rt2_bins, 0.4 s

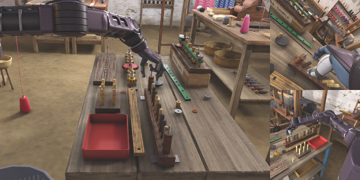R 640 -216 118, -1 0 -100, 94 -34 -1, 39, tips 13 13 105, 20 65 106, 6 65 105, -8 34 55, -18 32 50. Base. Camera 218 -1013 482, 37 82 -43, 92 -39 5

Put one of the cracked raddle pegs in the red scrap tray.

0 130 128 110 128 128 128 130 128 128 128 128 128 128 128 128 128 128 128 128 128 128 128 128 128 128
